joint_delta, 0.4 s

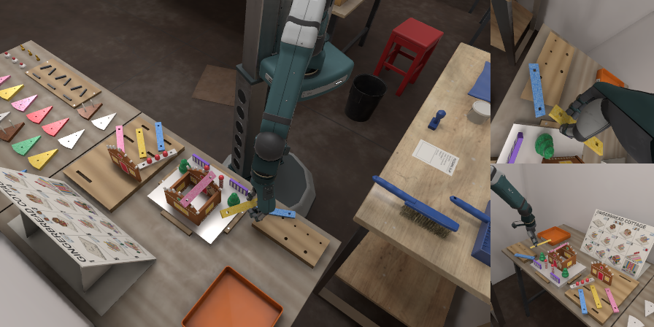R joints 49 36 103 25 -47, 390 -404 108, -45 -15 -88, 89 -14 -43, 18, tips 15 29 125, 20 60 126, 4 62 125. Torso joints 632. Base. Camera 766 -730 941, -49 37 -79, 53 85 7

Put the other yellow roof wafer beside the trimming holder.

R439494570342700485t503518495i500487496m500495499 B500500500
